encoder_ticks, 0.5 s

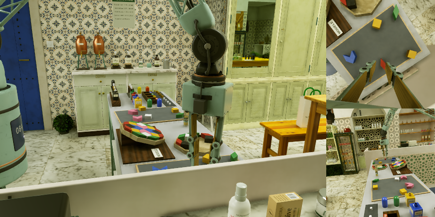R joints 30 51 98 1 31 -78, 733 -403 842, 0 2 -100, 73 -69 -1, 39. Torso joints 165. Camera 449 -1046 1204, 23 93 -27, 97 -24 1
2390,2633,3164,2064,2401,1162,39,165

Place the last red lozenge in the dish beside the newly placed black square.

2405,2650,3156,2047,2384,1096,39,165
